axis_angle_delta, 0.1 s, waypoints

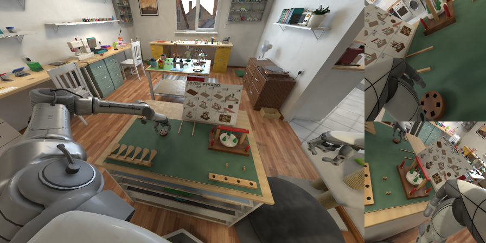R 603 -302 241, 0 0 -100, 52 85 0, 6, tips 17 35 123, 18 67 124, 7 47 80, -11 44 71. L 593 435 46, 0 0 -100, -71 71 0, 45, tips 12 -9 134, 16 -93 136, 7 -47 80, -11 -43 72. Base. Camera 129 40 649, 66 35 -66, 47 -88 0

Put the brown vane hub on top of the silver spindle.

right position: 0.0 0.0 0.0; rotation: -0.02 -0.05 -1.00 0.7; gripper: 0.6; thumb: 0.0 0.1 0.0; index: 0.0 -0.1 0.0; middle: 0.0 0.0 0.0; ring: 0.0 0.0 0.0
left position: 0.1 0.1 -2.1; rotation: -0.09 0.24 -0.97 0.2; gripper: 4.5; thumb: 0.0 0.0 0.0; index: 0.0 0.0 0.0; middle: 0.0 0.0 0.0; ring: 0.0 0.0 0.0
base: 0.0 0.0 0.0
